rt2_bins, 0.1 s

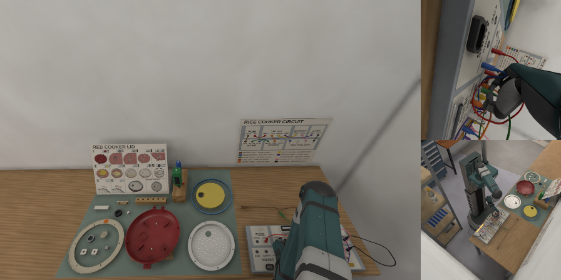R 395 -141 61, 45 -75 -47, 86 52 0, 0, tips 17 35 107, 19 55 110, 7 45 63. Base. Camera 23 182 998, 74 8 -66, 10 -99 0

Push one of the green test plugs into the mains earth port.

0 127 128 128 128 128 128 255 128 128 128 128 128 128 128 128 128 128 128 128
